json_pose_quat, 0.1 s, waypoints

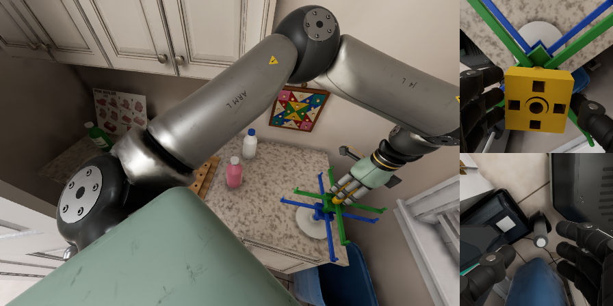R 62 -327 558, -1 0 -100, 0 100 0, 40, tips 0 -30 145, 23 28 146, 0 28 146, -23 28 146. L 553 -48 1209, -2 3 -100, 97 -25 -3, 64, tips 0 42 144, 23 -40 147, 0 -40 147, -23 -40 147. Base. Head 45 48. Camera 110 53 1662, 47 47 -74, 70 -71 0
{"right": {"position": [0.062, -0.327, 0.558], "rotation": [0.007, 0.001, -1.000, 0.001], "gripper": 0.040, "thumb": [0.000, -0.030, 0.145], "index": [0.023, 0.028, 0.146], "middle": [0.000, 0.028, 0.146], "ring": [-0.023, 0.028, 0.146]}, "left": {"position": [0.553, -0.048, 1.209], "rotation": [0.019, -0.790, -0.613, -0.002], "gripper": 0.064, "thumb": [0.000, 0.042, 0.144], "index": [0.023, -0.040, 0.147], "middle": [0.000, -0.040, 0.147], "ring": [-0.023, -0.040, 0.147]}, "base": [0.000, 0.000, 0.000], "head": [0.780, 0.838]}

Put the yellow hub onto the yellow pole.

{"right": {"position": [0.062, -0.326, 0.558], "rotation": [0.008, 0.001, -1.000, 0.003]}, "left": {"position": [0.553, -0.048, 1.208], "rotation": [0.018, -0.793, -0.609, 0.002], "gripper": 0.074, "thumb": [0.000, 0.047, 0.144], "index": [0.023, -0.046, 0.147], "middle": [0.000, -0.045, 0.146], "ring": [-0.023, -0.045, 0.146]}, "head": [0.778, 0.838]}
